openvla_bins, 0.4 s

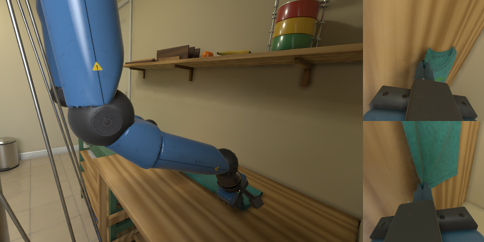R 193 279 573, 36 75 55, 65 -62 43, 3. L -59 199 848, 36 75 55, 66 -62 43, 4. Base. Camera 397, 8 -98 -21

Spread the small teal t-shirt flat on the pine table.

123 128 124 129 119 127 5 113 130 115 129 119 127 0 128 128 128
